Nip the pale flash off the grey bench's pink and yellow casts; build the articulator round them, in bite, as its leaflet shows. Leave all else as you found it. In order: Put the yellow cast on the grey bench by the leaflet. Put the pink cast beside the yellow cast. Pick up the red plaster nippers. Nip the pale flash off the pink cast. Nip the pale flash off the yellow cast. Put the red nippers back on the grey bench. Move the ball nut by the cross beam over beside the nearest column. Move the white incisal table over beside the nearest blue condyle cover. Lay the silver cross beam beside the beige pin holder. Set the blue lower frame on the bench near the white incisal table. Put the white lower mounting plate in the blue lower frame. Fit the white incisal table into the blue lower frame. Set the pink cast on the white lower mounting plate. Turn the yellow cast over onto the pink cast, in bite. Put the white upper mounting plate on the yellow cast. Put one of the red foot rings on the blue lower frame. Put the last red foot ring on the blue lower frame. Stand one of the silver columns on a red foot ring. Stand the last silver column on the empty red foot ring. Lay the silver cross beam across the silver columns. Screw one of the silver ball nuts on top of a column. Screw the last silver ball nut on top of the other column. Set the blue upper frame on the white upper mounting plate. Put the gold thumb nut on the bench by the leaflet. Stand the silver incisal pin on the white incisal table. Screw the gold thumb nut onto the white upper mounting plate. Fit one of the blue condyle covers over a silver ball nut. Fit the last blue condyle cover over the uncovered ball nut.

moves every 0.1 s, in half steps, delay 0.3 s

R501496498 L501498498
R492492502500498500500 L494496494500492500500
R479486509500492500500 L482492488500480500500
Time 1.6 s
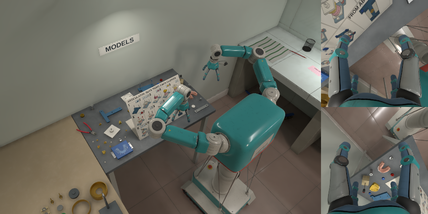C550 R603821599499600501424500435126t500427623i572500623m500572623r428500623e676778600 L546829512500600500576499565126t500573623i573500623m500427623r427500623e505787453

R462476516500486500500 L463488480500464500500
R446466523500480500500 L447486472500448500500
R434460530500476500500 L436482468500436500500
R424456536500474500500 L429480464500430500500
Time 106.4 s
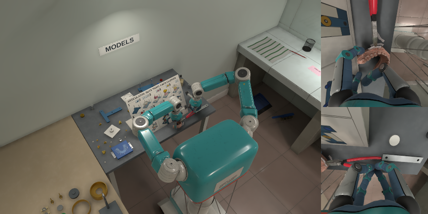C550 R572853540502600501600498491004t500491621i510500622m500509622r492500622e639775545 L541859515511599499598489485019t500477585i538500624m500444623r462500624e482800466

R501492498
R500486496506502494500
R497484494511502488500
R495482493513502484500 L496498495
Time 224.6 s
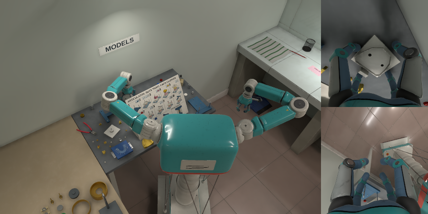C550 R649833529500600501414500450040t500473623i526500623m500526623r473500623e704773481 L452864579500600501437500578092t500557623i548500623m500452623r452500623e432795510

Lt500489500i490500500m500510500r510500500
Lt500481499i479500497m500520497r520500497
Lt500477498i471500494m500529494r529500494
hold
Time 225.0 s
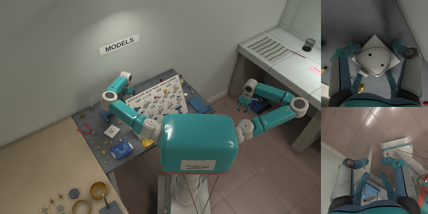C550 R649833529500600501414500450040t500473623i526500623m500526623r473500623e704773481 L452864579500600501437500578090t500557623i548500623m500453623r452500623e432795510

Lt500485498i472500494m500527494r528500494
hold
hold
Le504492505
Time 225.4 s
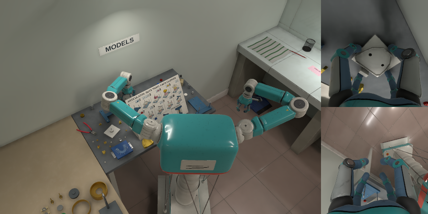C550 R649833529500600501414500450040t500473623i526500623m500526623r473500623e704773481 L452864579500600501437500578078t500547623i546500623m500455623r454500623e432795510

Le508478507
Le510468507
Le511468508
Le513468509
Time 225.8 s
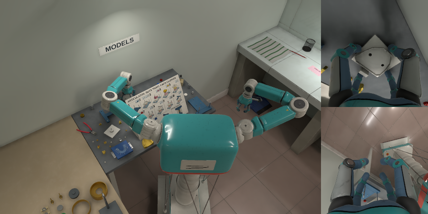C550 R649833529500600501414500450040t500473623i526500623m500526623r473500623e704773481 L452864579500600500437500578078t500547623i546500623m500455623r454500623e432795511

Le513472509
L498506499e514472508
Le516472509
Li473499494r527499494e520470513
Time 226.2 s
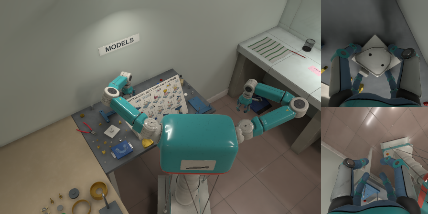C550 R649833529500600501414500450040t500473623i526500623m500526623r473500623e704773481 L452864579500600500437500578078t500547623i546500623m500455623r454500623e435788512

Li473499494r527499494e519472510
Li473499494r527499494e521474511
Li473498494r527498494e519478510
Li473498494r527498494
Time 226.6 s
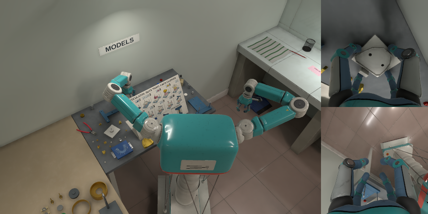C550 R649833529500600501414500450040t500473623i526500623m500526623r473500623e704773481 L452864579500600500437500578078t500547623i546500623m500455623r454500623e438781514

Li473498494r527498494
Li473498494r527498494
Li473498494r527498494
Li473498494r527498494
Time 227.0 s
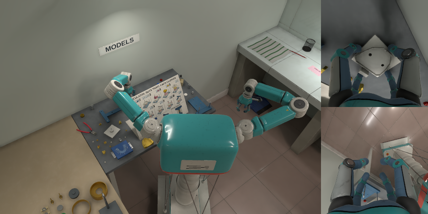C550 R649833529500600501414500450040t500473623i526500623m500526623r473500623e704773481 L452864579500600500437500578078t500547623i546500623m500455623r454500623e441777515

L499498497i473498494r527498494
L499484497i473498494r527498494e491500491
L501460498i472498494r528498494e488494484
L502436496i472498494r528498494e492480482
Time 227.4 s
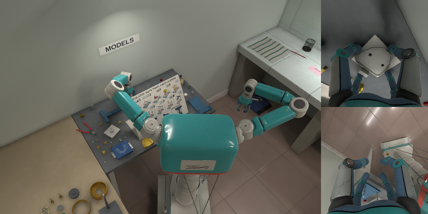C550 R649833529500600501414500450040t500473623i526500623m500526623r473500623e704773481 L452864579500600500437500578078t500547623i546500623m500456623r454500623e441777516

L505416496i472498494r528498494e497466480
L507402495i472497494r528497494
L510394494i472497494r528497494
L514390491i472497494r528497494
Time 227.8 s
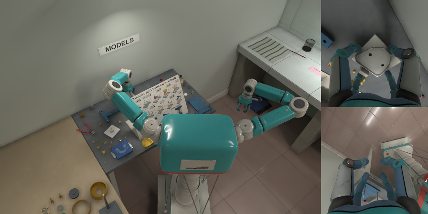C550 R649833529500600500414500450040t500473623i526500623m500526623r473500623e704773481 L452852579499600500437499578078t500547623i546500623m500456623r454500623e440773512

L519390490i472497494r528497494
L526394489i472497494r528497494
L532396488498502499500i472497494r528497494
L538400484i472497494r528497494e519462490
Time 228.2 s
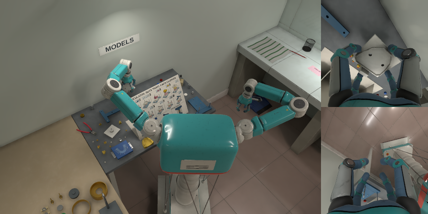C550 R649833529500600500414500450040t500473623i526500623m500526623r473500623e704773481 L455832578499600501437499578078t500547623i546500623m500456623r454500623e440766508

L546402482501502498500i472497494r528497494e522460489
L556408480i472497494r528497494e524462493
L563414480500502500500i472497494r528497494
L572422480500504500500i472497494r528497494
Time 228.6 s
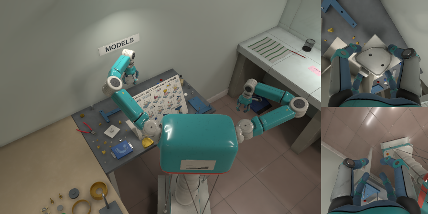C550 R649833529500600500414500450040t500473623i526500623m500526623r473500623e704773481 L462810575500600500438500578078t500547623i546500623m500456623r454500623e442759505

L580432477i472497494r528497494
L588440475500502500500i472496494r528496494e543460500
L593450475500502500500i472496494r528496494e547460501
L596460477i472496494r528496494
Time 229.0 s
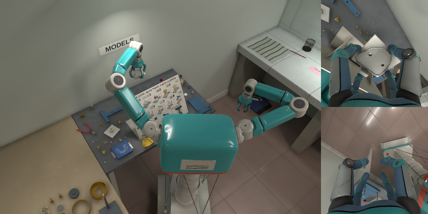C550 R649833529500600500414500450040t500473623i526500623m500526623r473500623e704773481 L477792571500600501439499579078t500547623i546500623m500456623r454500623e448751504

L598470478500502500500i472496494r528496494
L603478478i472496494r528496494
L604486479501502498500i472496494r528496494
L606494480501504498500i472496494r528496494
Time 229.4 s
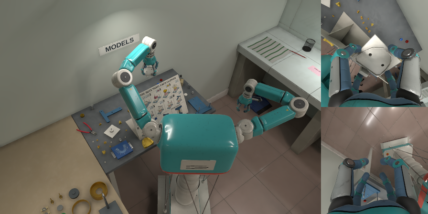C550 R649833529500600500414500450040t500473623i526500623m500526623r473500623e704773481 L497783566500600501440499580078t500547623i546500623m500456623r454500623e458743504

L604504483i472496494r528496494e565484515
L605512486i472496494r528496494e567492520
L602518487500502500500i472496494r528496494e564500525
L601526489i472496494r528496494
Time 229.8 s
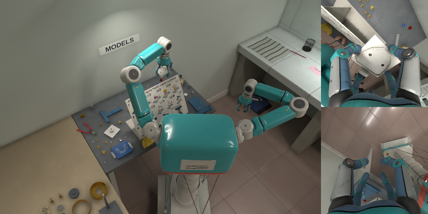C550 R649833529500600500414500450040t500473623i526500623m500526623r473500623e704773481 L520781561500600501442499581078t500547623i546500623m500456623r454500623e469739507

L599534490500502500500i472496494r528496494
L597540493501502498500i472496494r528496494
L593546496501502498500i472496494r528496494
L590554498500502500500i472496494r528496494
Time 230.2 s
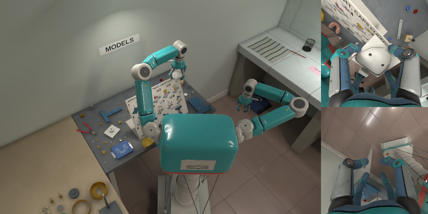C550 R649833529500600501414500450040t500473623i526500623m500526623r473500623e704773481 L543787559500600501443499582078t500547623i546500623m500456623r454500623e484738512

L584564500500504500500i472495494m500527494r528495494
L578570503i472495494r528495494
L568576505i472495494r528495494
L561582505i472495494r528495494
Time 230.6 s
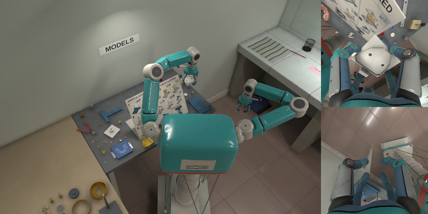C550 R649833529500600500414500450040t500473623i526500623m500526623r473500623e704773481 L563798558500600501444499583078t500547623i546500623m500456623r454500623e500742517

L554588506i472495494r528495494
L545594506i472495494r528495494
L533598506i472495494r528495494
L524600506i472495494r528495494e525560525
